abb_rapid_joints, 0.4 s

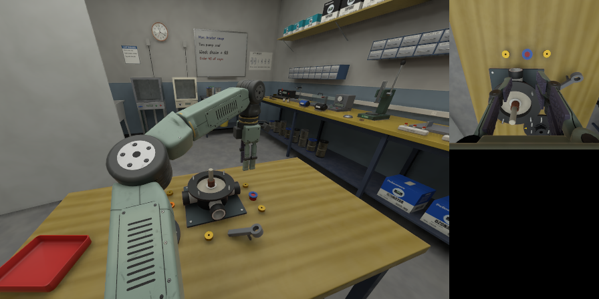R joints -2 121 83 71 62 105 26, 655 -348 179, 0 0 -100, -98 19 0, 45. Torso joints 567. Base. Camera 237 -43 469, 80 -42 -43, -46 -89 0
MoveAbsJ [-1.9,120.7,82.9,70.8,62.3,105.3,26.1], vmax, fine, tool0;
g_MoveTo 45.2;
Set_torso [566.6];
Set_base [0.0,0.0,0.0];

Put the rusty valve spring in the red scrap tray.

MoveAbsJ [-14.1,120.4,79.5,73.4,62.6,107.2,34.4], vmax, fine, tool0;
Set_base [0.0,0.2,0.0];
